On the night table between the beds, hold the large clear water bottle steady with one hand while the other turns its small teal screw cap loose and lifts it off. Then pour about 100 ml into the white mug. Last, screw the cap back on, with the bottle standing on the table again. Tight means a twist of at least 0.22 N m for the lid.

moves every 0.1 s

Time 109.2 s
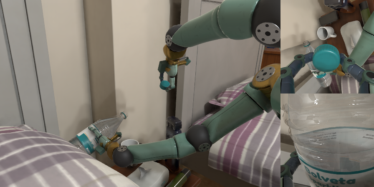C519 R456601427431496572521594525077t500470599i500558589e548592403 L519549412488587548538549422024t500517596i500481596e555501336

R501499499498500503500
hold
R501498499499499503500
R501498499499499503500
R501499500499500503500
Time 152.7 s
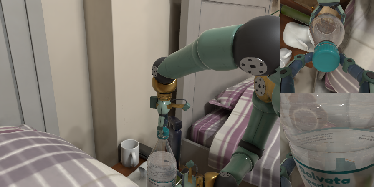C519 R515612380403508521522501598077t500465598i500553591e599612418 L515573382500600500467500406024t500517596i500481596e546511330

hold
hold
hold
hold
hold
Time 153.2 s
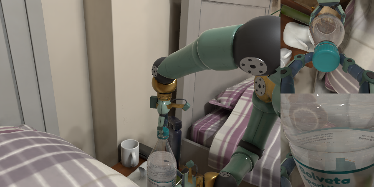C519 R515612380403508521522501598077t500465598i500553591e599612418 L515573382500600500467500406024t500517596i500481596e546511330

hold
hold
hold
hold
hold
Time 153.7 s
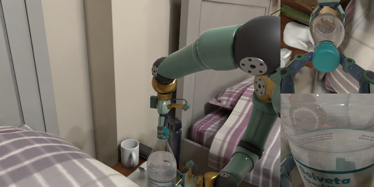C519 R515612380403508521522501598077t500465598i500553591e599612418 L515573382500600500467500406024t500517596i500481596e546511330

hold
L501501499500514500500
L501501500500529500500t500466476i500543457
L501501500500541500500t500465473i500543453
L501501500500549500500
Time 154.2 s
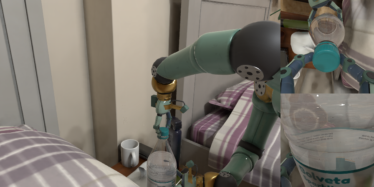C519 R515612380403508521522501598077t500465598i500554591e599612418 L515573382500600500434500425024t500517596i500482596e544513329

L501501500500551500500
L501501499500552500500
L501501499500553500500
L502501500500553501500
L502500500500553501500
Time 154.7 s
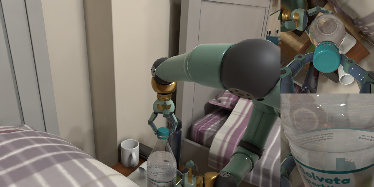C519 R515612380403508522522501598077t500465598i500554591e599612418 L515574382500600500401500515024t500517595i500482595e540519326

L501500499500553500500i500542455e497506498
Ri500430480 L502501499500553500500
L502501499500553500500
L502500499500553500500
L502500500500553500500
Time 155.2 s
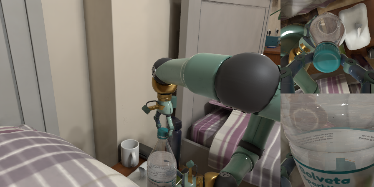C519 R515612380403508522522501598077t500465598i500554591e599611418 L515574382500600500461500592024t500517595i500482595e538524324

L502500499500553500500
L502501499500553500500
L502501499500553500500e499504499
L501500499500553500500
L501500499500553500500
